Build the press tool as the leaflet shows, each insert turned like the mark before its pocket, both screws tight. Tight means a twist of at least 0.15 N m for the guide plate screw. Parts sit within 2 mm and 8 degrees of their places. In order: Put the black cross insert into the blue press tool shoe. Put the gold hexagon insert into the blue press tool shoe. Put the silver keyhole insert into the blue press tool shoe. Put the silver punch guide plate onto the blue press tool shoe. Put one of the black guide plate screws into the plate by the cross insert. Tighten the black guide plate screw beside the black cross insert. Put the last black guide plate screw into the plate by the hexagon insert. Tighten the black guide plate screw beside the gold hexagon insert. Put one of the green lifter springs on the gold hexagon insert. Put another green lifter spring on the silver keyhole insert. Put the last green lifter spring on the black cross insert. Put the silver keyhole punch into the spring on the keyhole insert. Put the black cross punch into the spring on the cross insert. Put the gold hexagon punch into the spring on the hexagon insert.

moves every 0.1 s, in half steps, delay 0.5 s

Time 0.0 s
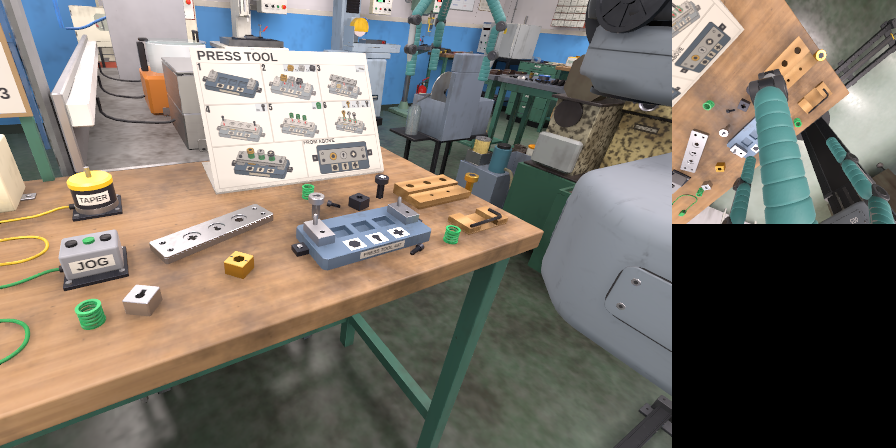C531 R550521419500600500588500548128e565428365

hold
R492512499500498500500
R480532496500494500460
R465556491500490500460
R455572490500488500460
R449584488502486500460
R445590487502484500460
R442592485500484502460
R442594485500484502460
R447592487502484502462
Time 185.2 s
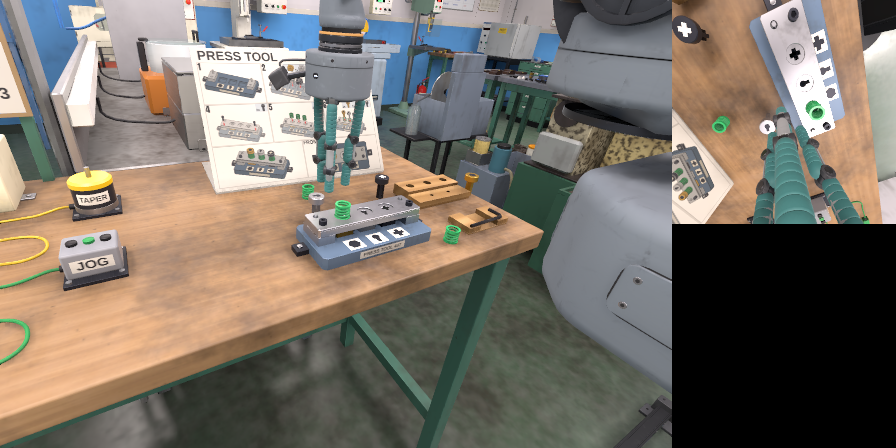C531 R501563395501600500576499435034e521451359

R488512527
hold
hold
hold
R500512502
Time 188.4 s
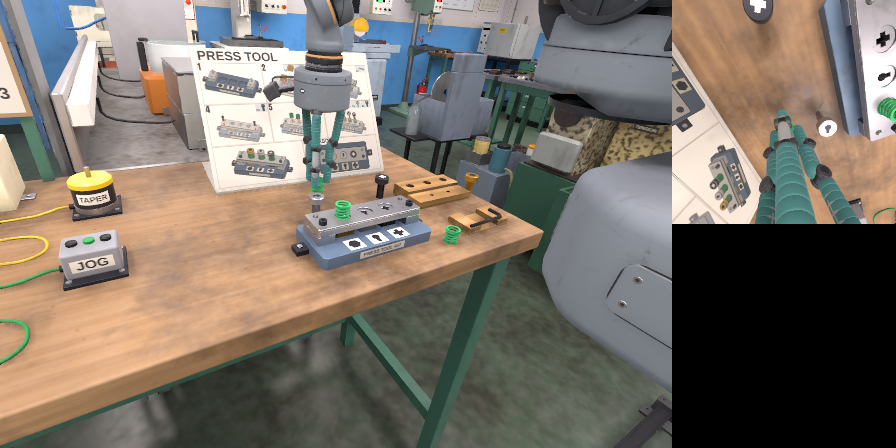C531 R498569411499600501577502436024e520462371

R530498455
R514502479
hold
hold
hold
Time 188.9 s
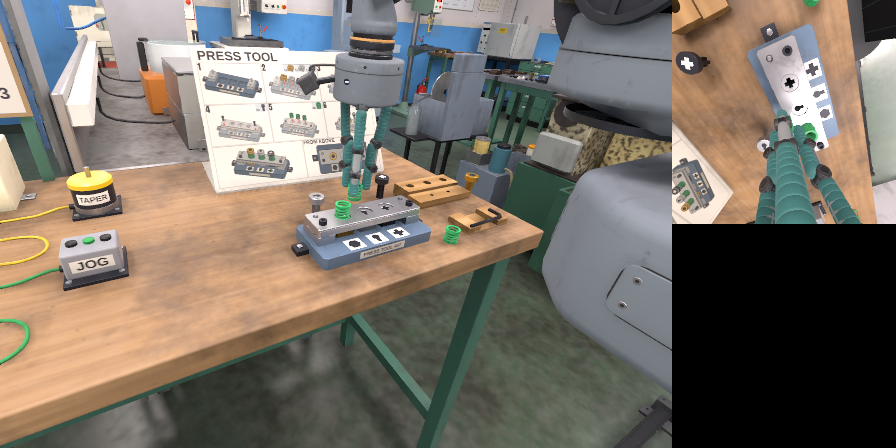C531 R516562386499600501576502435024e530442351

hold
R502502500
R502508500
R502512500
R502512500
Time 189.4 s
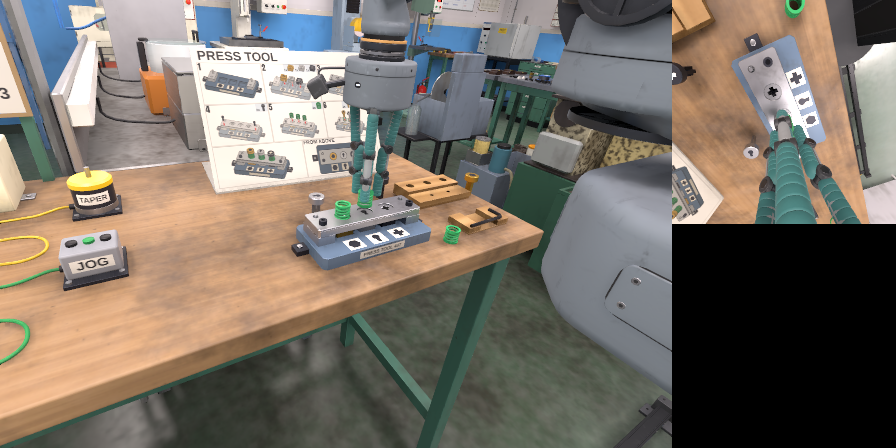C531 R518562383500600500576500435024e530442350

R502510500
R502510500
R500510500
hold
R500500500
hold
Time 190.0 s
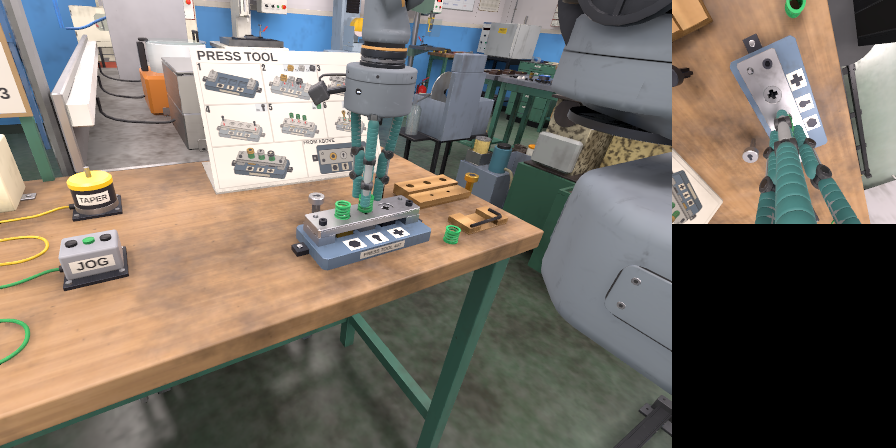C531 R518565383500600500576500435024e530443351

hold
hold
hold
hold
R500500500500500500510
R500500500500500500509
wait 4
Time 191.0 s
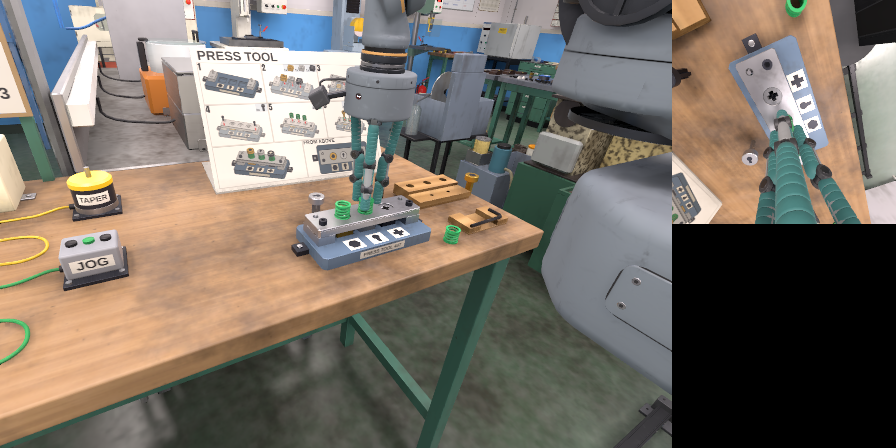C531 R518566383500600500576500435024e530444352

R502484500
R506468499500502500500
R522466498500504500500
R542476498500506500500
R566492502500508500500
R585508503498512500500
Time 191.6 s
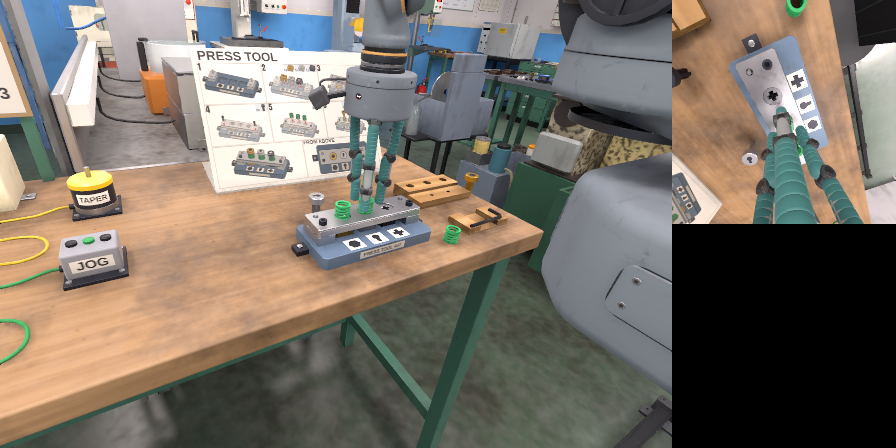C531 R518566383500600500576500435034e530443351

R597520502498514500500
R600526501500514500500
R596534500500512500500
R586538498500512498500
R566538500500508498500
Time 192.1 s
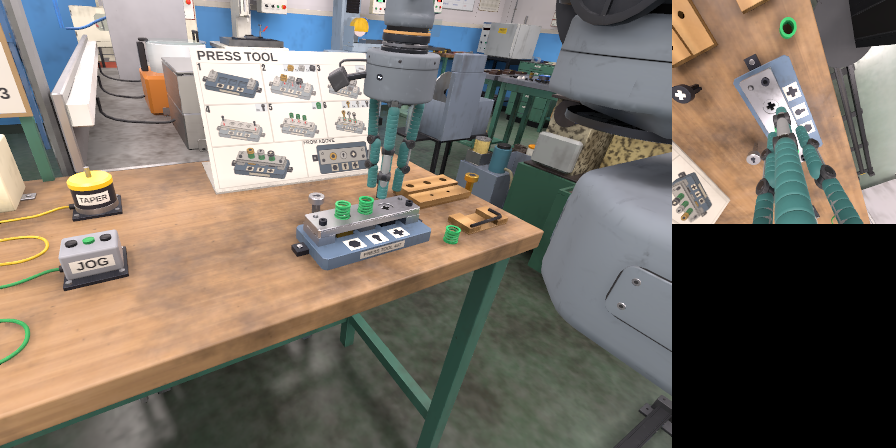C531 R527560383500600501573501432034e536438349

R544532500500506498500
R524518500
hold
hold
hold
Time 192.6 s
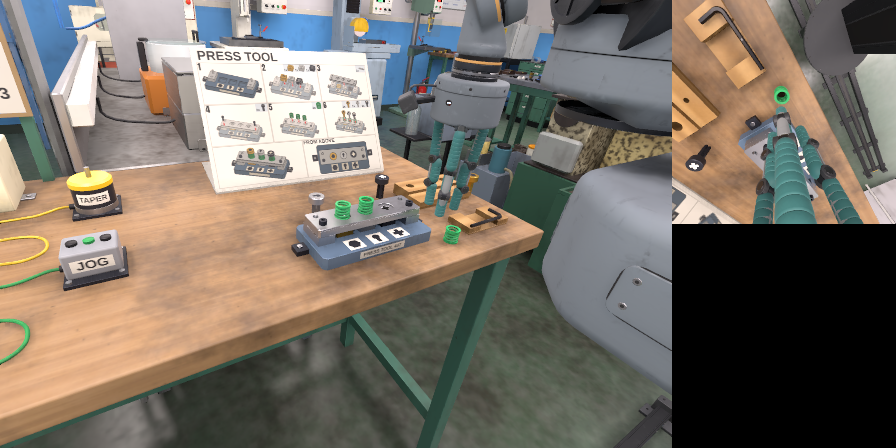C531 R555569383499600500564501423034e554442359

R498510500
R498522500
R498526500
R500524500
R500518500
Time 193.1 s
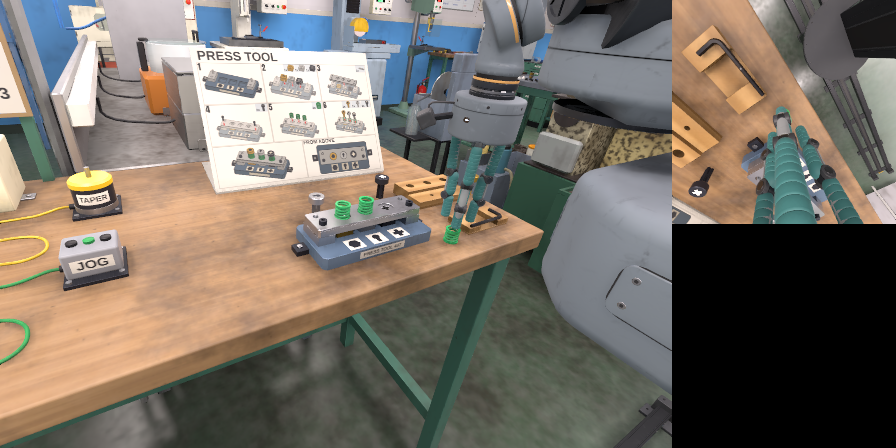C531 R559572383500600500562500422034e556444361

R500510500
hold
hold
R500500500500500500485
hold
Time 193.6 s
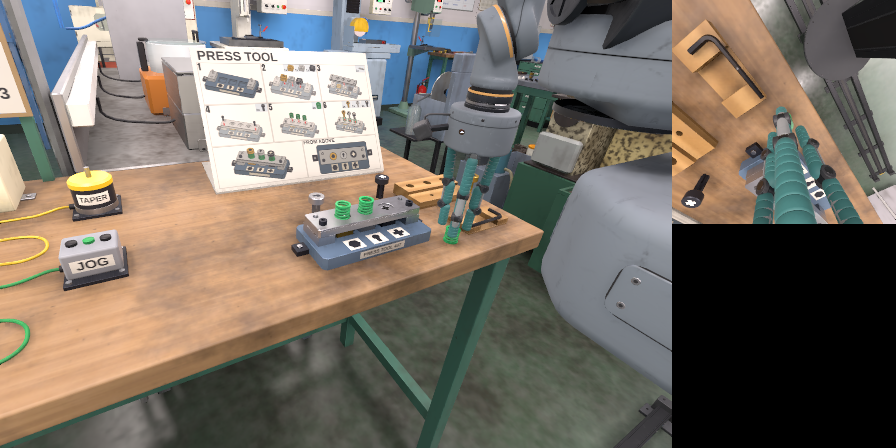C531 R559577383500600500562500422034e556448364

hold
hold
hold
hold
R500500500500500500492
hold
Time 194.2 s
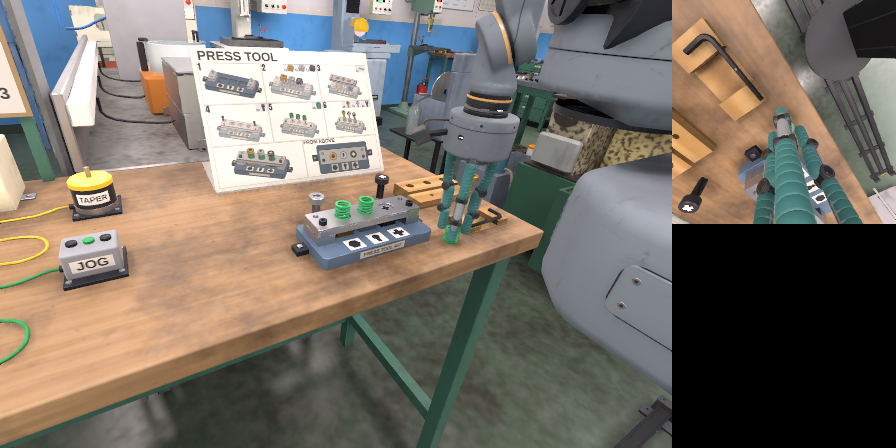C531 R559578384500600500562500422029e556449365

hold
hold
hold
R490480501500502500500
R478458504500504500500
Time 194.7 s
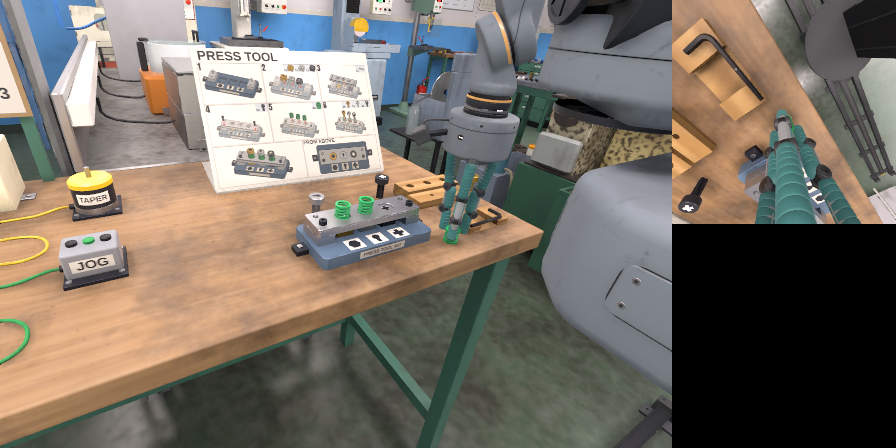C531 R559578384500600500562500422024e556449365

R466440505500504500500
R454432506500506500500
R439440509500510500500
R425456513498512502500
R417480515498512502500
R419500515500512502500
R433510512500510500500
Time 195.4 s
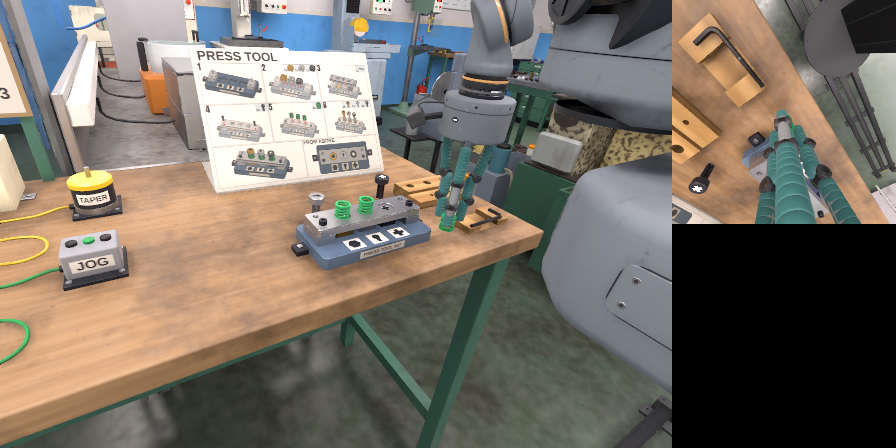C531 R555570384500600501560500420024e553443360

R449510509500506502500
R472506504502504502500
R492504503
hold
hold
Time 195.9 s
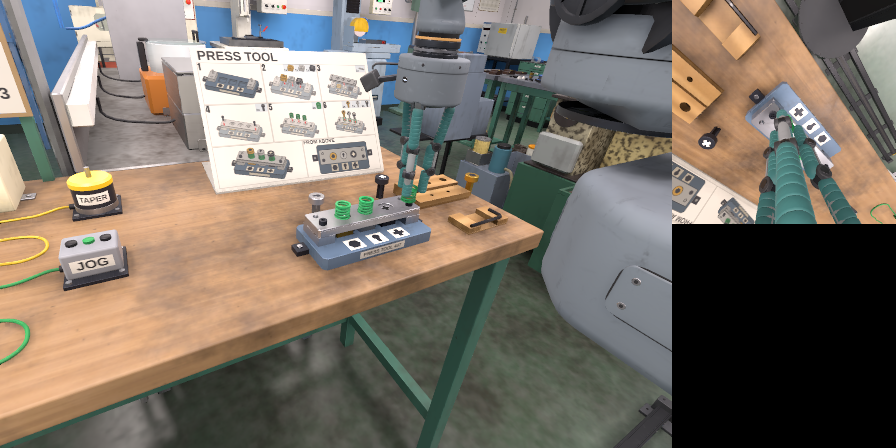C531 R535561387500600500551500414024e541439354

hold
hold
R500504500
R500508500
R500512500
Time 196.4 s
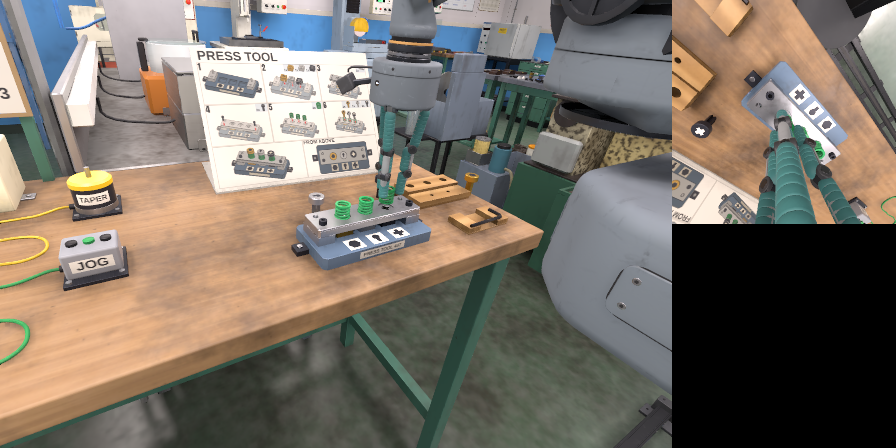C531 R528563389500600500548500413024e536441354

R500512500
R500512500
R500508500
hold
hold
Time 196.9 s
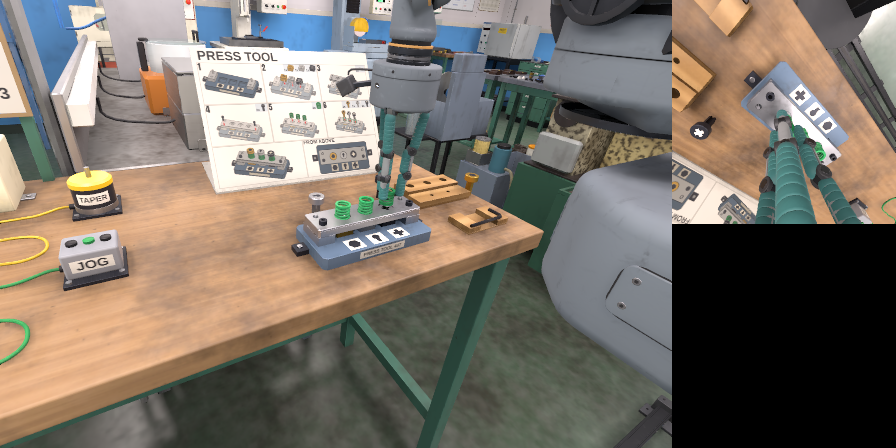C531 R528564389500600500549500413024e536442355

hold
R500500500500500500510
R500500500500500500509
hold
hold
hold
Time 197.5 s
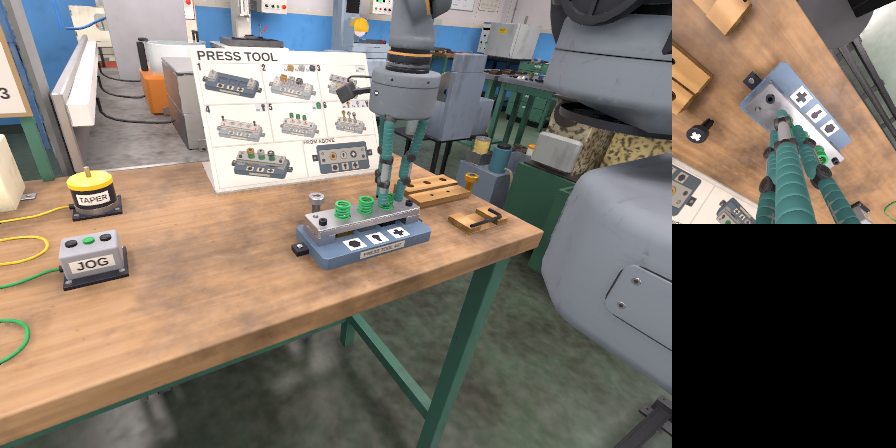C531 R528566389500600500548500413024e536443356

hold
R496486500
R490472503
R474470506
R455478510500502500506
R431492518
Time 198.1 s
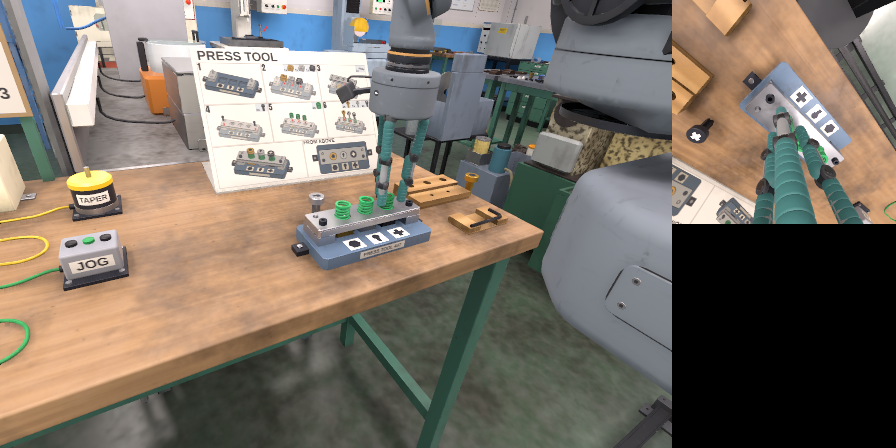C531 R528566389500600500548500413034e536443356

R414506522498504500500
R410516522
R414520522500504502500
R431520518
R451518512502502502500
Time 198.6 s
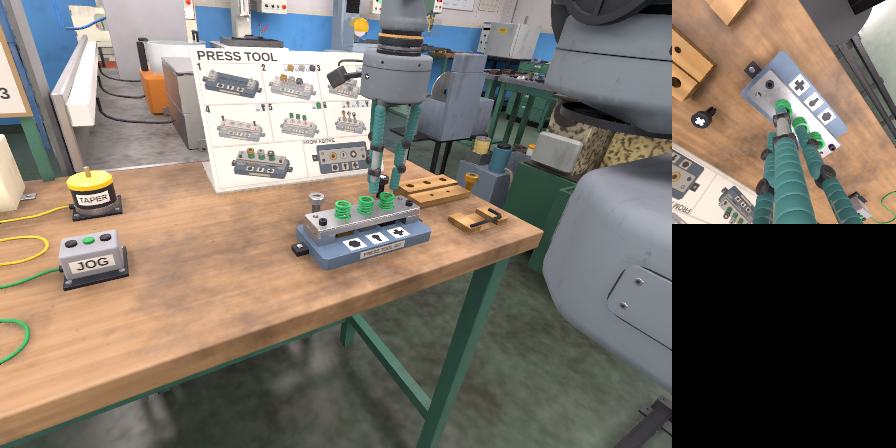C531 R523560390500600501548501412035e534441354

R474510506
R492504503
hold
R500500500
hold
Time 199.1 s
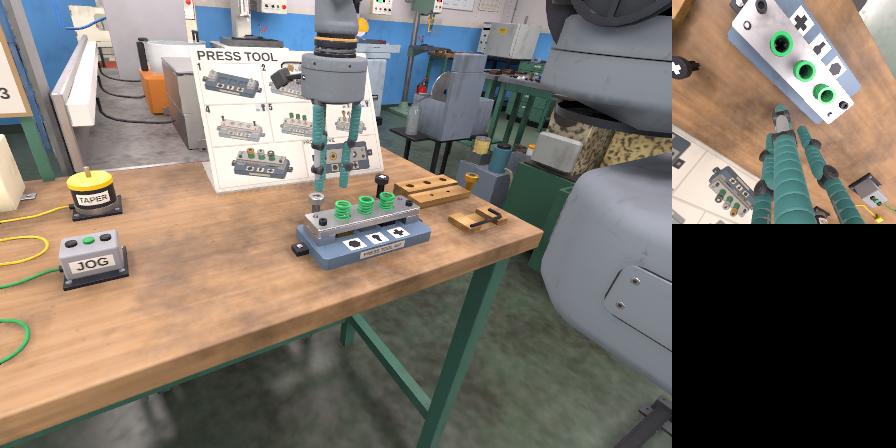C531 R499564396501600499545499411040e519451358

R500510502500498500500
R500520502500494500500
R500526502
R500526500e496518502
R500518500e498514498
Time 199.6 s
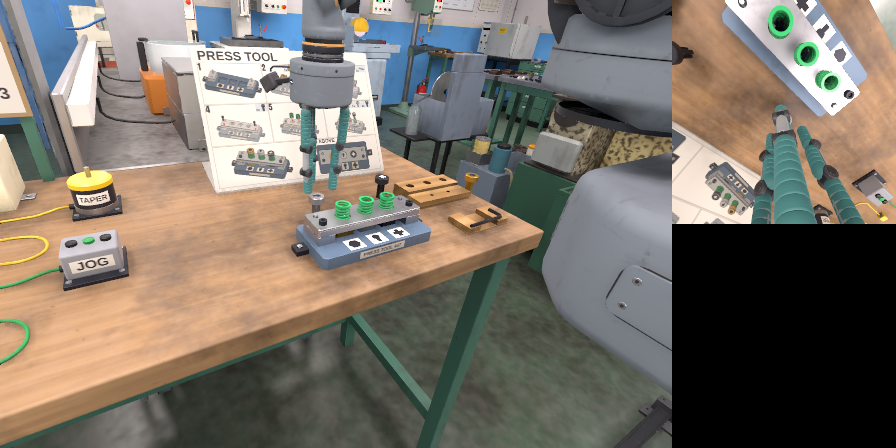C531 R497565396500600500545500411040e519452358

R500510498
R500504500
hold
R500500500500500500480
hold
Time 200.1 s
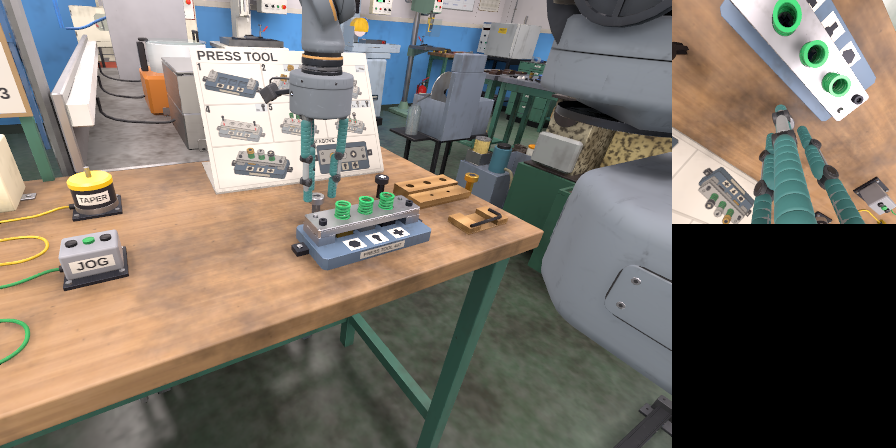C531 R497571396500600500547500412040e518456360

hold
hold
hold
hold
hold
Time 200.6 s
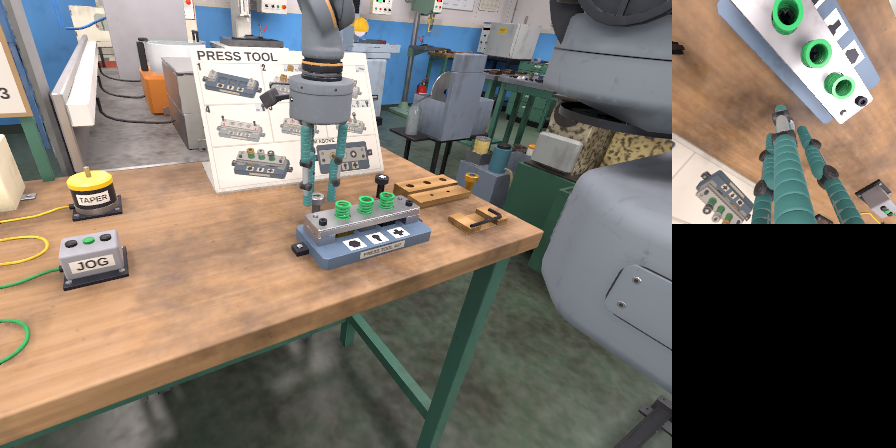C531 R497572396500600500547500412035e518457360

hold
R508482495500480500500
R517462490500456500500
R527446484500436500500
R532440479500422500500
R536448479500414498500
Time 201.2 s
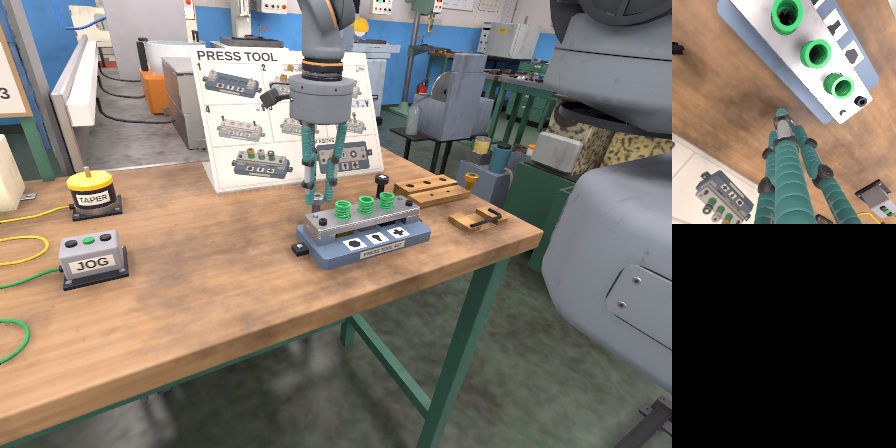C531 R497572396500600500547500412028e518456360

R538458477498408498500
R538470477498406498500
R538478477498404498500
R538478477500406498500
R536474477500408498500
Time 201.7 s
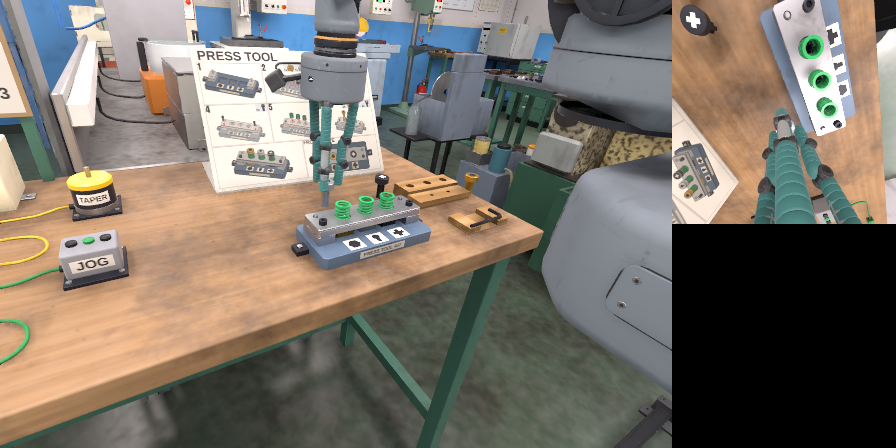C531 R503560393499600501586502448028e524444354

R532480479500422498500
R525492486498438498500
R515504491498460498500
R508512495498478500500
hold
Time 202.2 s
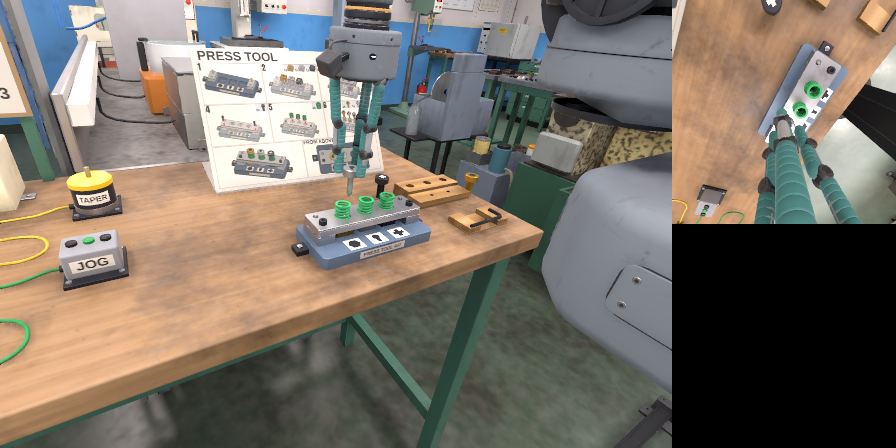C531 R512553387499600501597501526028e530436350

R500504500500498500500
hold
hold
hold
hold
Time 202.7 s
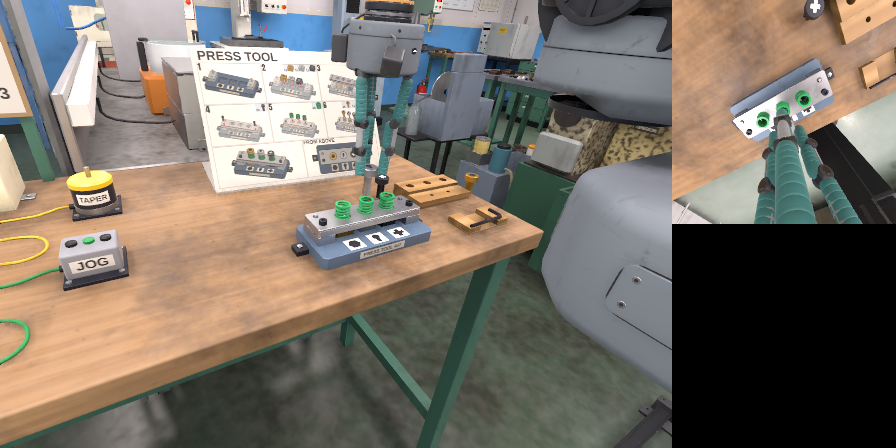C531 R518552383499600499572501570028e534433349

R502500500
R504502500
R502506500
R500510500
R500512500
R500512500
R500510498
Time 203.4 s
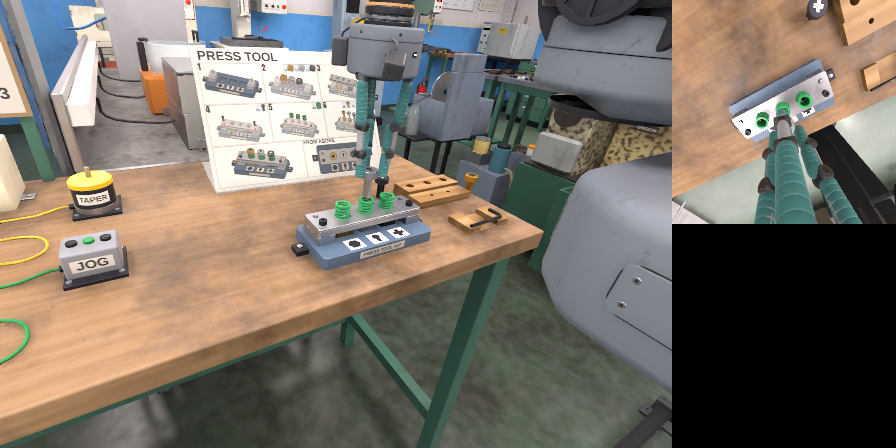C531 R518552383500600500572500570028e534433349

R500510498
R500510500
R500510500
R500512500
R500510500
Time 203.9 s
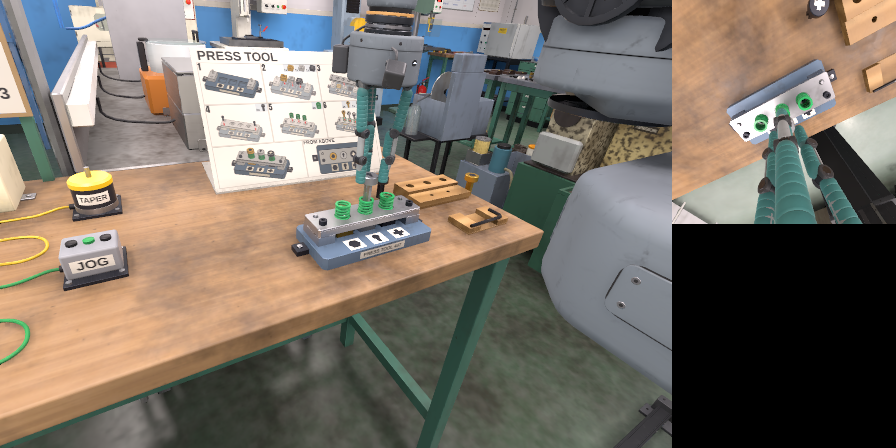C531 R519555383500600500572501570028e533434351

R500508500
R500508500
R500508500
R500508500
R500508500e498506496
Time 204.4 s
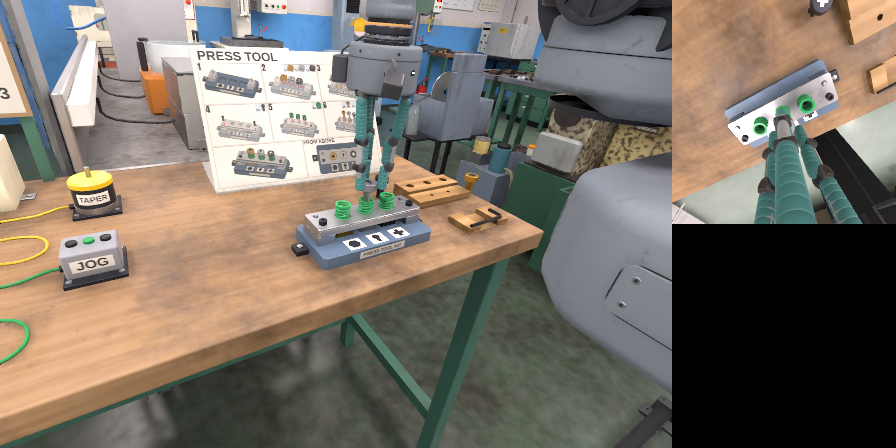C531 R519558383500600500572500570028e532436353

R500510500
R500510498
R500508500
hold
hold
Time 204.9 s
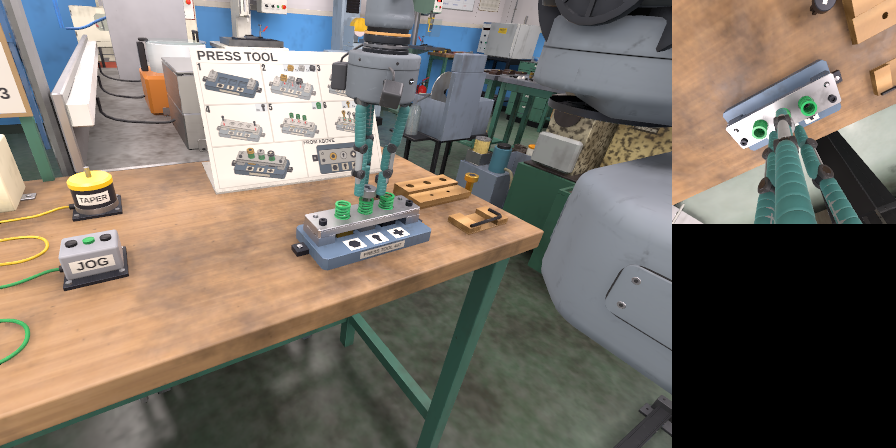C531 R519561383500600500572501570028e532437354

R500502500500500500510
R500502500500500500509
hold
hold
hold
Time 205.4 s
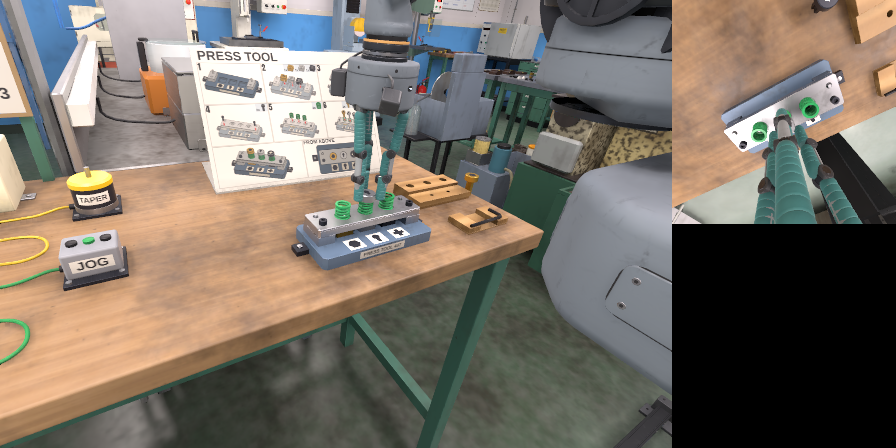C531 R519563383500600500572500570028e531439354

hold
R500482502
R503468508
R508466523
R514474541500502500503
R520490565500502500503
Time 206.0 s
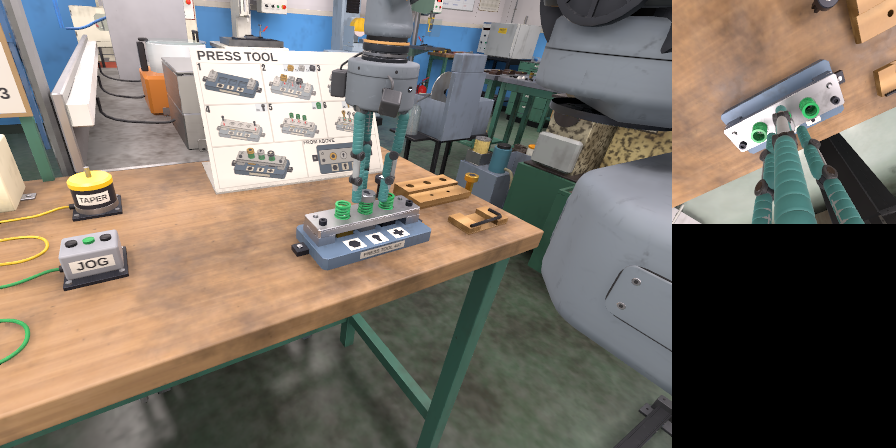C531 R519563383500600500572500570037e531439355

R525504584
R530516596500502500500
R533522602
R530528596500502500500
R526530586
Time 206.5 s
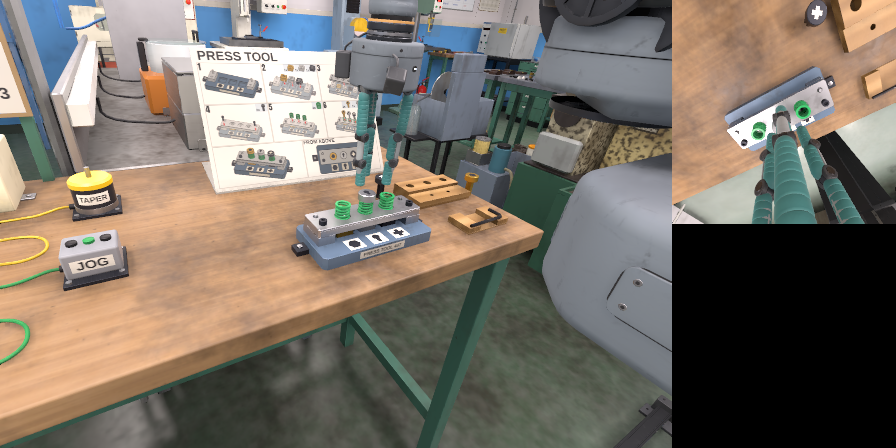C531 R520556388500600500572500569038e534436354

R520530571502502502500
R514526549
R508514525
hold
hold
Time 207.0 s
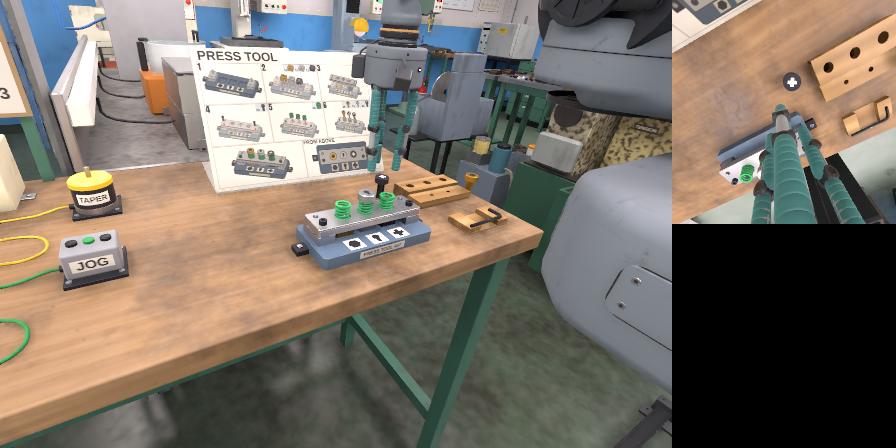C531 R529561415500600499573501568040e540448377

R500500500502500500500
R500502500
R498510500
R496520500500498500500
R496526502
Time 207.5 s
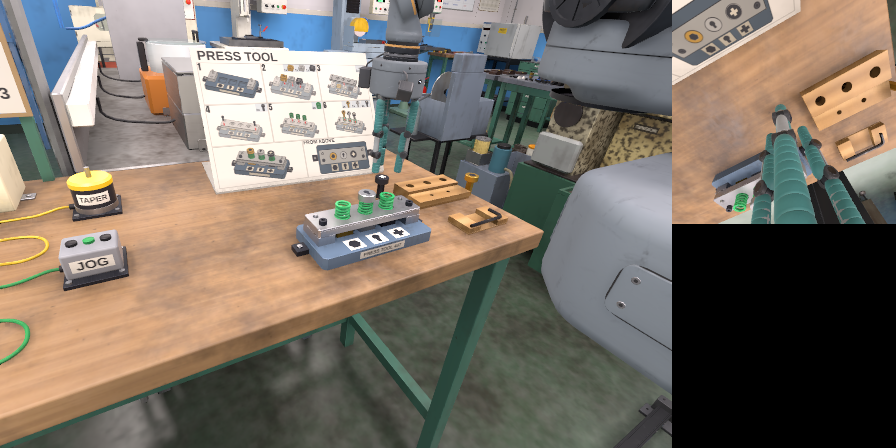C531 R531565424499600499574501568040e542453382

R498526502
R500520500
R500510500
hold
hold
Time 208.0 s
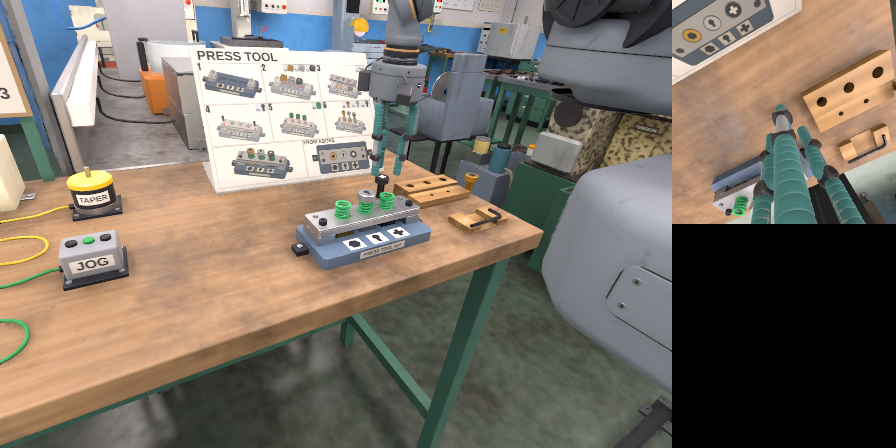C531 R531568424500600500573500568040e542454382

R500500500500500500480
hold
hold
hold
hold
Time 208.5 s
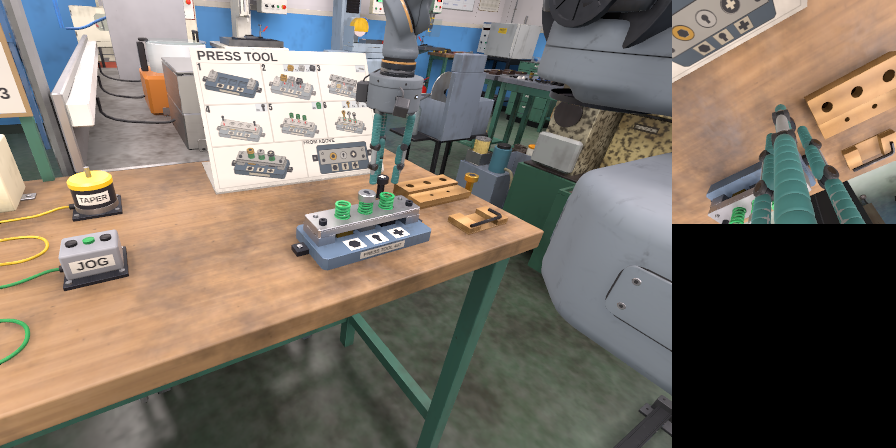C531 R531572425500600500573500568040e541457384

hold
hold
hold
R498480482500492500500
R499460462500484500500
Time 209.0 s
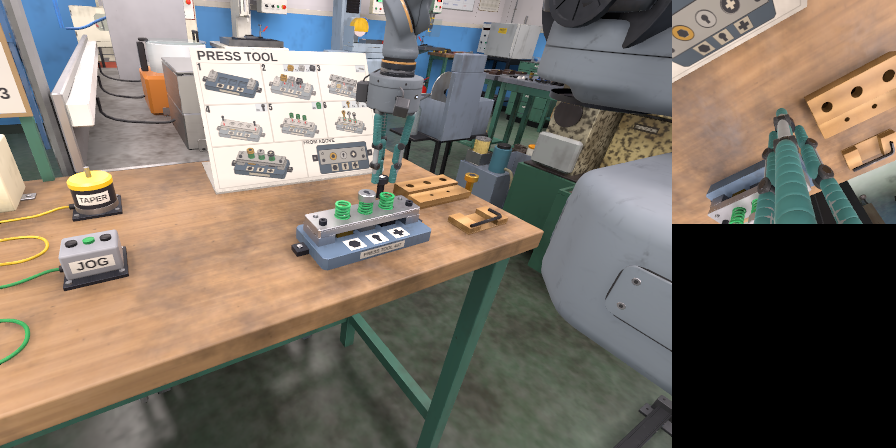C531 R531572425500600500573500568029e541457384

R497444440500476500500
R495438422500468498500
R492440408500460498500
R493448400498456498500
R494462406496460498500
R495474420496466498500
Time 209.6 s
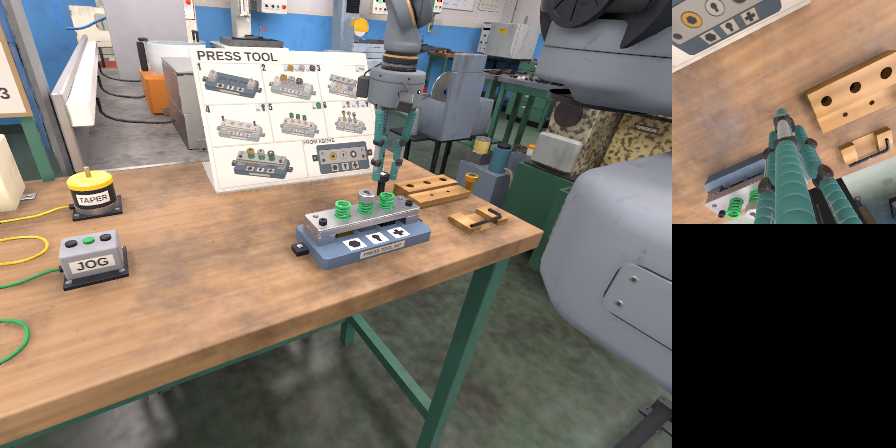C531 R530568421499600501569500573028e541452380

R495488442498476498500
R497498466498486498500
R499502486498492498500
R500502498
hold
